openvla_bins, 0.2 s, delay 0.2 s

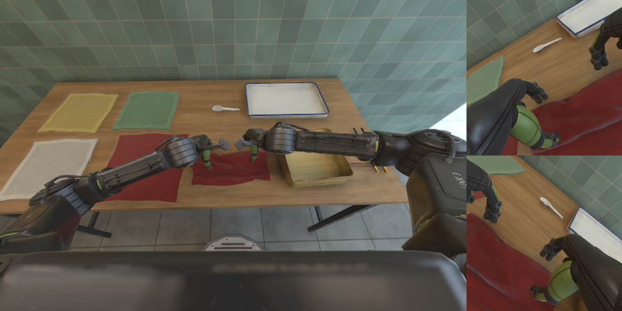R 59 -16 642, -14 55 82, -21 -83 52, 55, tips 15 12 124, 24 82 125, 7 82 125, -10 40 66, -22 39 60. L -89 4 632, 17 51 84, 12 84 -54, 65, tips 15 -7 125, 24 -87 125, 6 -87 126, -10 -40 66, -22 -39 60. Base. Head 0 57. Camera 586, 0 -54 -84

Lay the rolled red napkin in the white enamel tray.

128 130 133 128 128 130 150 128 128 128 128 128 128 128 128 128 128 128 128 128 128 128 128 131 132 130 127 129 176 128 128 128 128 128 128 128 128 128 128 128 128 128 128 128 128 128 128 128 128
